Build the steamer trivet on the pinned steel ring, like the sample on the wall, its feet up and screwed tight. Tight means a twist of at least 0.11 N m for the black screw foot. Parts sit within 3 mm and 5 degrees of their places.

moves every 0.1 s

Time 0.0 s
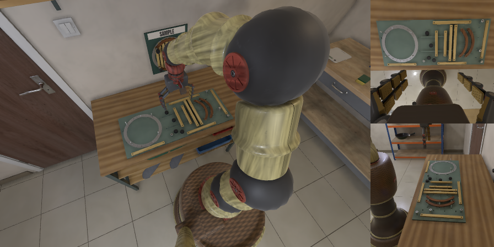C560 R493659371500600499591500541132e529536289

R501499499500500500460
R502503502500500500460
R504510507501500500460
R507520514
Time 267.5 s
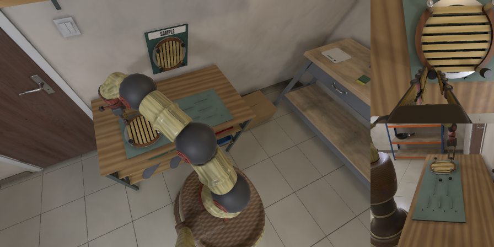C560 R404721382500600500529500404027e469590326

R501499500500553501500
R501499500500534500500
hold
hold
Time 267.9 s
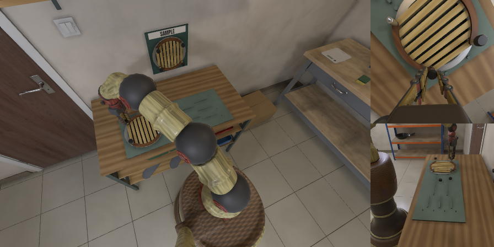C560 R404721382500600500478500403027e469591326

hold
R501498500500500500510
R501498500500500500509
hold
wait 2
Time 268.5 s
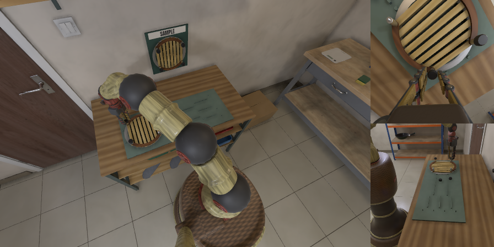C560 R404721382500600500477500403035e469591326

hold
R501498499500487501500
R501498499500465500500
R502498499501449500500
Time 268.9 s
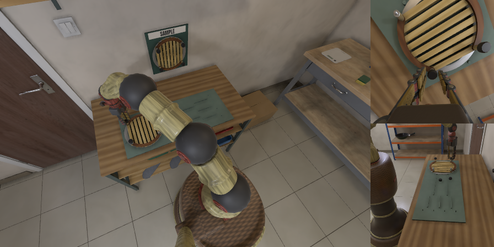C560 R404721382500600500500500400036e469591326

R501498499501444500500
R501498499500443500500
R501498500500443500500
R502498500501443500500
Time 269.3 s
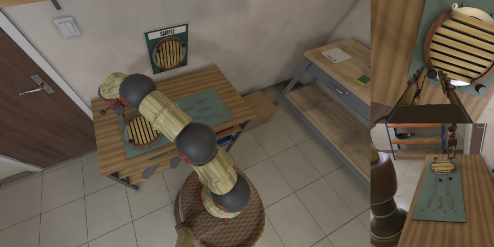C560 R404721382500600500574500433036e469590326

R502498499501443500500
R501497499500443500500
R501498500500444499500
R501498500501444499500
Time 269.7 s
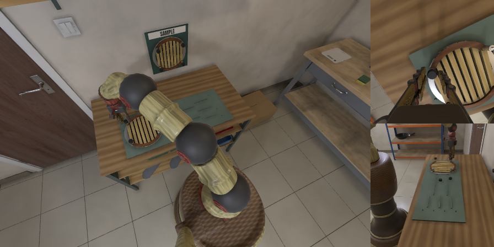C560 R404721382500600500599500510036e469590326

R501498499501443500500
R501498499500443500500
R502498500500443500500
R502498500501444500500
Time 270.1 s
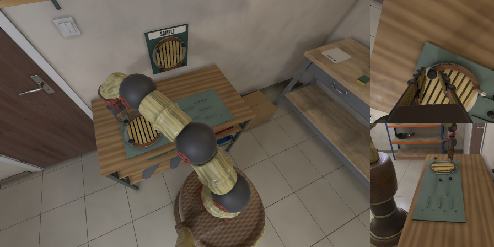C560 R404721382500600500559500581036e469591326

R502498499501444500500
R501498499501443500500
R501498499500443500500
R501498500500443499500
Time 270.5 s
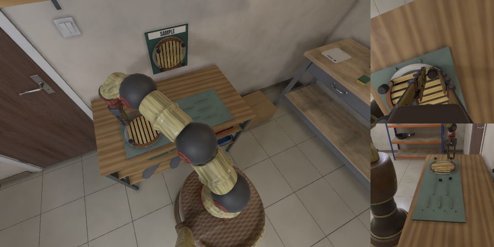C560 R404721382500600500480500598036e470590326

R501498500501443500500
R501498499501444500500
R502498499501444500500
R501498499501443500500
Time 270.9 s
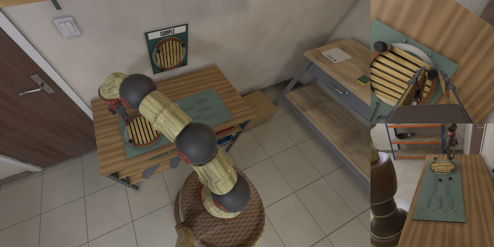C560 R404721382500600500414500551036e469590325

R501498499500443500500
R501498499500443500500
R502498500501443500500
R502498499501452500500
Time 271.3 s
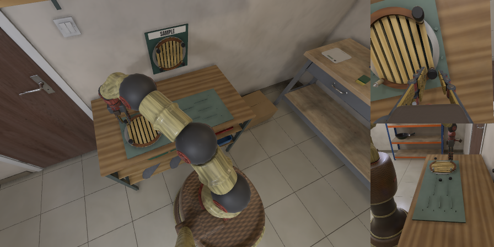C560 R404721382500600500405500470036e470590326

R502497499500467500500
R501497499500482500500
R501498500500492500500
hold
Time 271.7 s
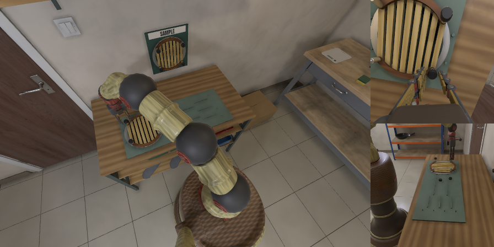C560 R404721382500600500420500440036e469590326

R502498499
R502498499500501500485
hold
hold
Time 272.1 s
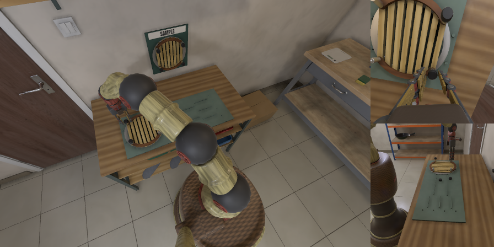C560 R404721382500600500420500440036e469590326

hold
hold
hold
hold
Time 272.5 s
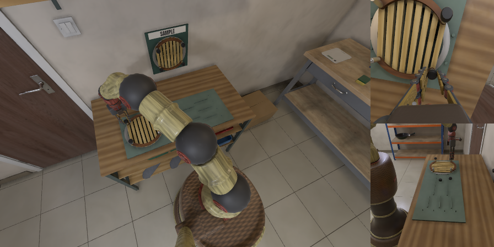C560 R404721382500600500420500440027e470590326

hold
R502498499500504500500
R502499499500511500500
R502499499500525500500
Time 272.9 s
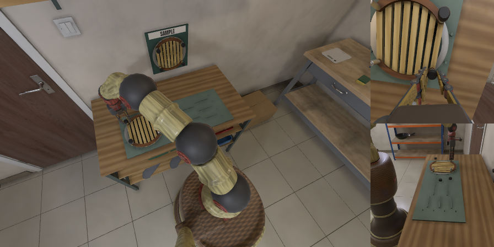C560 R404721382500600500416500446027e470590326

R502499499500542500500
R502499499500553500500
R502499499500557501500
R502499499500557501500
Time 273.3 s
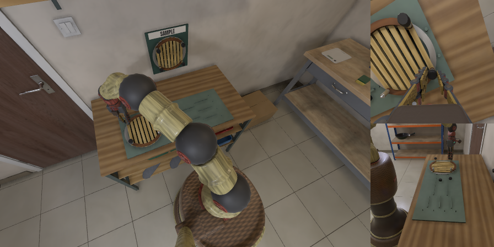C560 R404721382500600500401500514027e470590325

R502499499499557501500
R503499499499557501500
R503499499499557501500
R503499499500557500500
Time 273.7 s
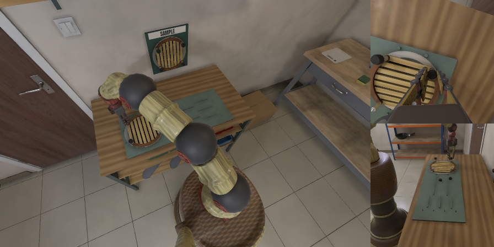C560 R404721382500600500444500583027e470590325

R503499499500557500500
R503499498499557501500
R503499498499557501500
R503499498499558500500
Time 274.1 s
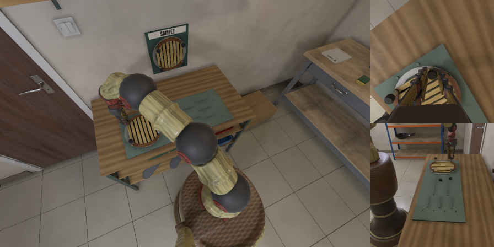C560 R404721382499600501523500597027e470590325

R503499499499558500500
R503499499499557500500
R503499499499557501500
R503499498499557501500
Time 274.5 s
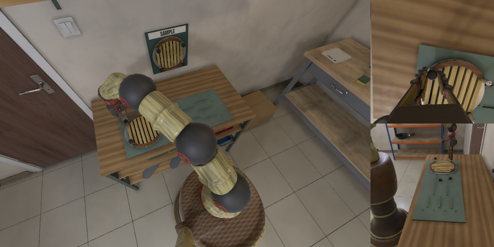C560 R404721382500600501588499547027e470590325

R503499498499557501500
R502499499499557501500
R502499499499557501500
R502499499499557502500
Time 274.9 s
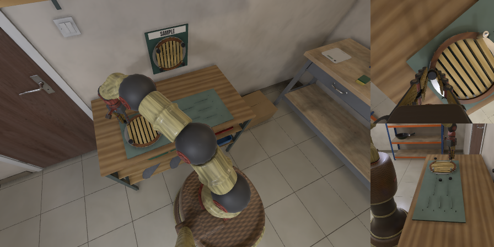C560 R404721382501600500594499466027e469591325

R502499499500557502500
R502499499500557501500
R501498499500556501500
R501498500500556501500
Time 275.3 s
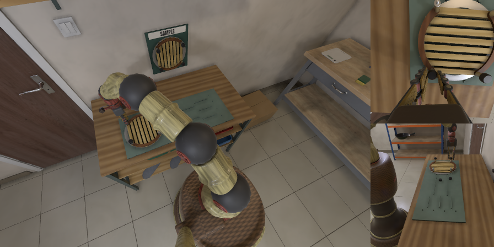C560 R404721382500600500538500408027e469591326

R501498500500557501500
R501498500500545500500
R501498500500522500500
hold
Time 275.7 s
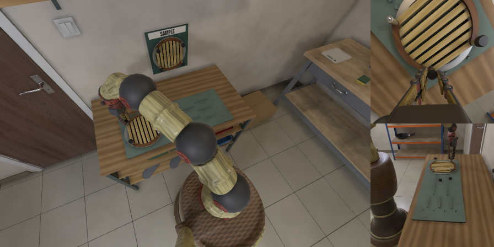C560 R404722382500600500478500402027e469591326

hold
hold
R501498500500500500510
R501498500500500500509
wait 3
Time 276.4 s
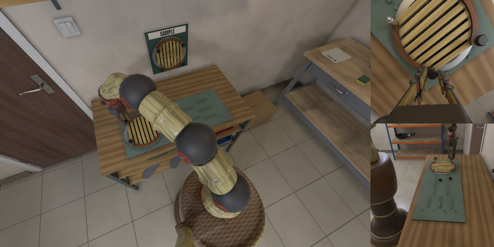C560 R404721382500600500478500402033e469591326

hold
R502498499500496501500
R502498499500477500500
R502498499500456500500
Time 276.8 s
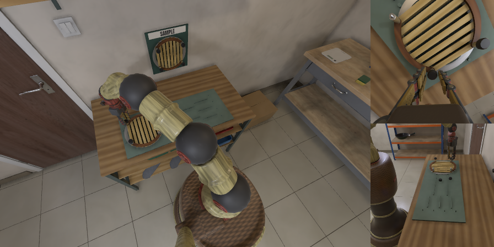C560 R404722382500600500491500400036e469591326

R501498499501445500500
R501498499501444500500
R501498499500444500500
R501498500500443500500
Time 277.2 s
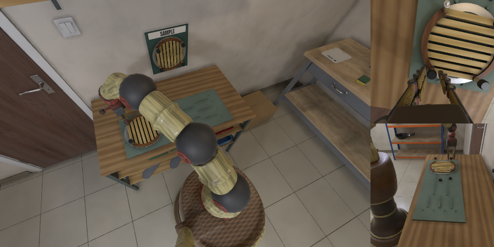C560 R404722382500600500567500425036e469590326

R502498500501443500500
R502498499501443500500
R501498499501443499500
R501498500500443499500
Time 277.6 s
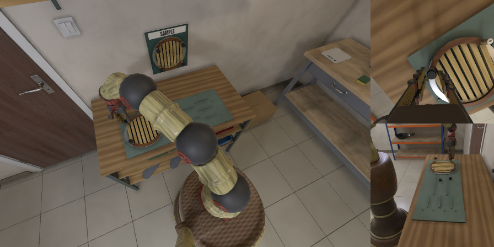C560 R404722382500600500600500500036e469590325

R501498500500444500500
R502498500500444500500
R502498499501443500500
R501498499501443500500
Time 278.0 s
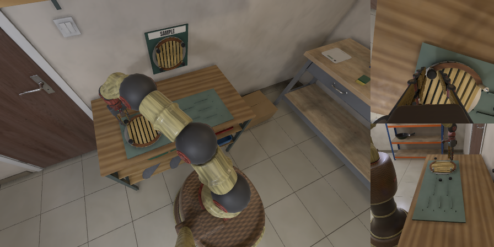C560 R404722382500600500567500574036e470590325

R501498499501443500500
R501498499500443500500
R501498499500444499500
R501498500501444500500
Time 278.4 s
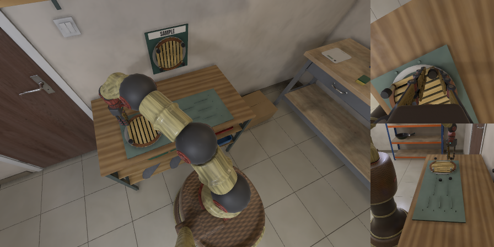C560 R404722382500600500490500600036e469591326

R501498500501443500500
R502498499501443500500
R501498499501443500500
R501498499500444500500
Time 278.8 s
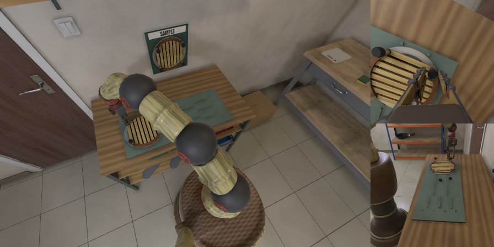C560 R404722382500600500419500559036e469590325

R501498500500444500500
R502498500501443500500
R502498499501443500500
R501497499501446500500
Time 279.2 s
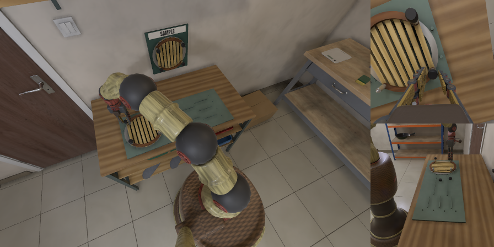C560 R404722382500600500402500480036e470590325

R501497499500459500500
R502498499500474500500
R502499499500487500500
hold
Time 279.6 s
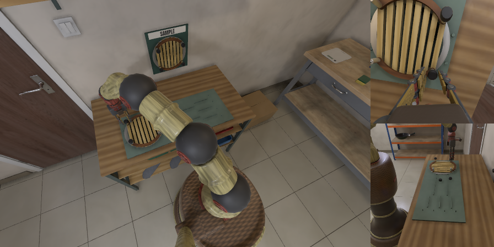C560 R404722382500600500420500440036e470590326

hold
R501497500500501500485
hold
hold
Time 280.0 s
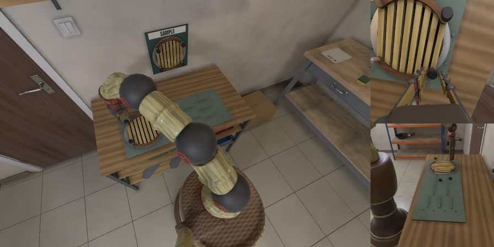C560 R404721382500600500420500440036e469591326

hold
hold
R502498499
hold
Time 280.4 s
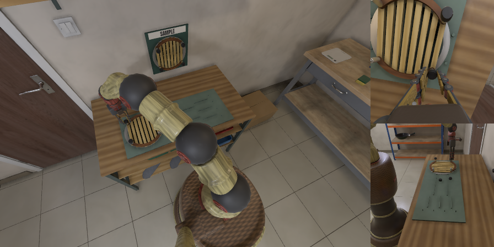C560 R404721382500600500420500441027e470591326

hold
R502498499500501500500
R502499499500507500500
R502500499500517500500
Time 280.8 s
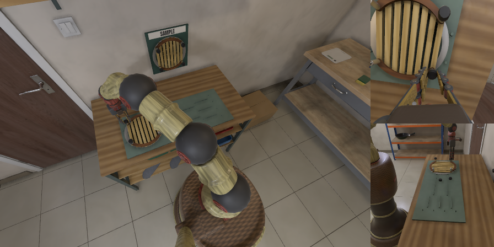C560 R404721382500600500415500447027e470591326

R502500499500534500500
R502500499500549500500
R502500499500556501500
R502500499499557501500
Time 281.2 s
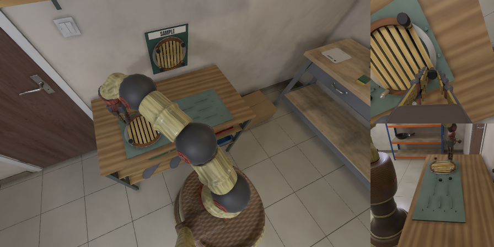C560 R404722382500600501401500514027e469591326

R503500499499557501500
R503500499499557501500
R503500499500557501500
R503500499500557501500
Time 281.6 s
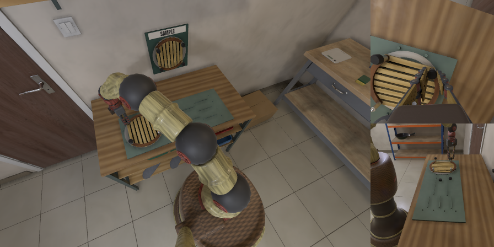C560 R404722382500600500444500583027e470591326

R503500499499557500500
R503500498499557500500
R503500498499558501500
R503500498499558501500
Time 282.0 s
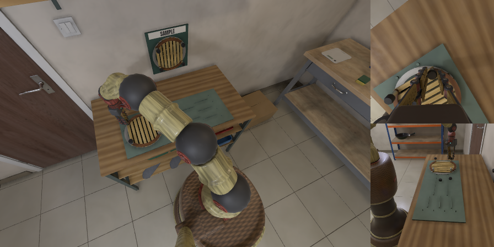C560 R404722382499600501524499597027e470590325

R503500498499557500500
R503500498499557500500
R503500498498557501500
R503499498498557501500
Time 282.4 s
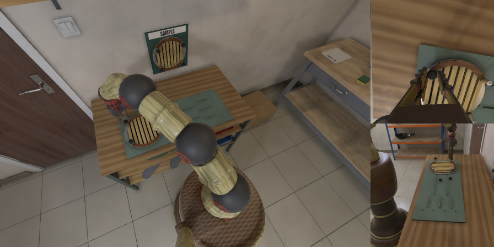C560 R404722382500600501588500548027e469590325

R503499499499557501500
R503499499499557501500
R503499499499558501500
R503499499499558501500
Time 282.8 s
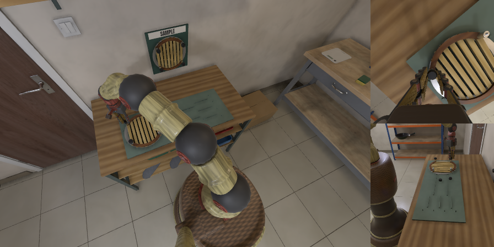C560 R404722382501600500594499466027e469591325

R502499499500557501500
R502499499500557501500
R502499499500557501500
R502499499500557501500
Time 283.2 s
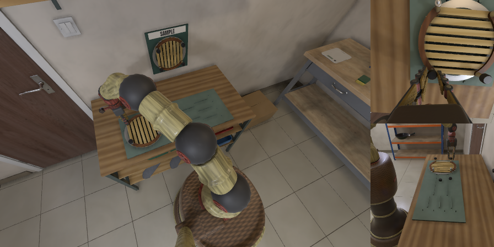C560 R404722382500600500539500408027e469591326

R502499499500558501500
R502499500500554501500
R502499500500534500500
R502499499500514500500
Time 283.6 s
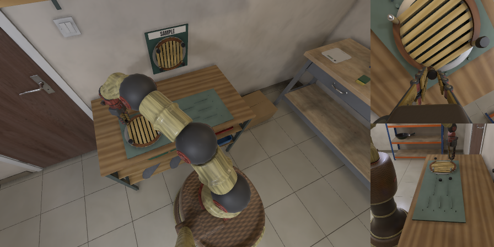C560 R404722382500600500480500402027e470591326

hold
hold
R502499499500500500513
hold
hold
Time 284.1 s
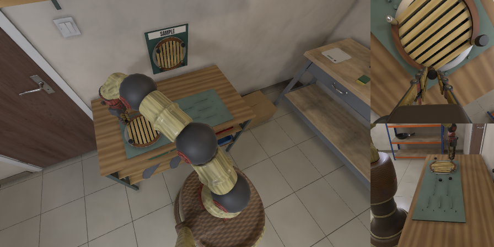C560 R404722382499600500478500402026e470590326

hold
R501498500500500500500
R500497500
hold
